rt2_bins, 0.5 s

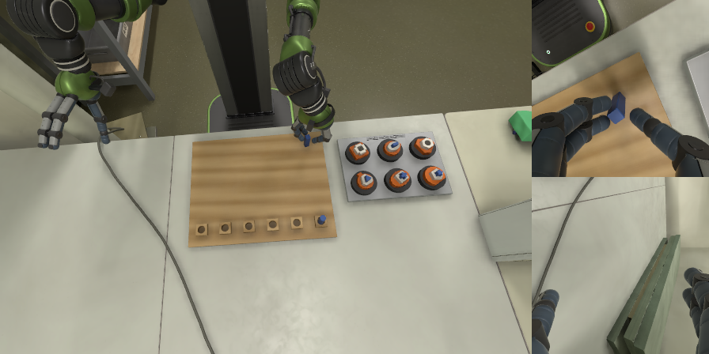R 460 -317 255, 82 -21 -53, 51 -13 85, 126, tips 0 -75 146, 12 74 147, -12 74 147. L 399 212 63, -3 -5 -100, 53 84 -6, 19, tips 0 19 146, 12 -18 147, -12 -18 147. Base. Camera 771 99 742, -36 -3 -93, 7 100 -6

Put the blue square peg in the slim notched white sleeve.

0 128 128 128 128 128 128 0 128 128 128 128 128 128 128 128 128 128 128 128 128 128 128 251 128 122 128 128 135 128 128 135 128 128 128 128
